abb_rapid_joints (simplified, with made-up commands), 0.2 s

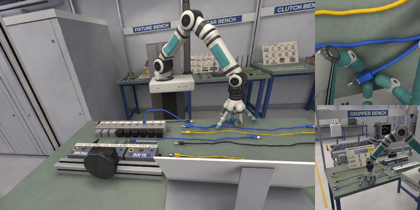R joints -48 39 104 0 37 -148, 412 393 2, 0 -1 -100, -96 -28 0, 25, tips 0 -22 134, 113 -36 129, 12 16 133, -12 16 133, -113 -36 129. Torso joints 659. Base. Camera 1152 87 473, -90 -14 -41, -10 99 -11
MoveAbsJ [-48.1,39.2,104.0,-0.1,37.0,-147.9], v10, fine, tool0;
g_MoveTo 25.2;
Set_thumb [0.0,-21.5,133.5];
Set_index [112.7,-36.4,129.2];
Set_middle [11.8,16.2,132.7];
Set_ring [-12.0,16.4,133.0];
Set_little [-112.8,-36.4,129.2];
Set_torso [658.8];
Set_base [0.0,0.0,0.0];

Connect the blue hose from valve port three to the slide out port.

g_MoveTo 33.0;
Set_thumb [0.0,-25.0,132.5];
Set_index [112.6,-36.3,129.3];
Set_middle [14.6,19.3,132.9];
Set_ring [-14.8,19.5,133.2];
Set_little [-112.9,-36.4,129.1];
Set_base [0.0,-0.1,0.0];
